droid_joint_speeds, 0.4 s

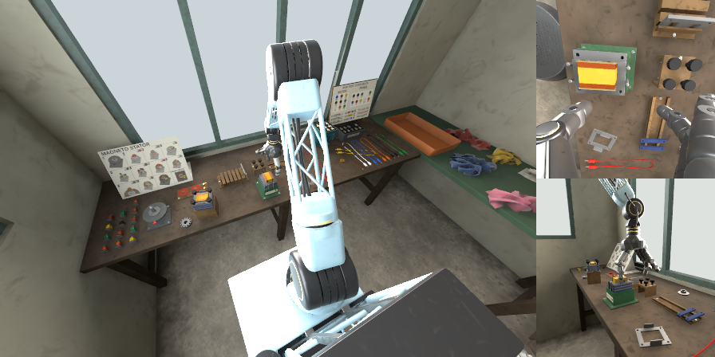R joints 11 40 -5 103 6 36 -18, 704 -176 150, 1 -1 -100, 100 -4 1, 111, tips 0 -70 176, 30 119 162, 0 64 178, -30 119 162. Torso joints 557. Camera 10 171 925, 59 -27 -76, -42 -91 0

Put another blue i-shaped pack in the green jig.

[0.11, 0.35, 0.01, -0.65, -0.01, 0.33, -0.05, 0.30, 0.000, 0.004, 0.000, 0.000, 0.000, 0.000, 0.000, 0.000, 0.000, 0.000, 0.000, 0.000, 0.000]
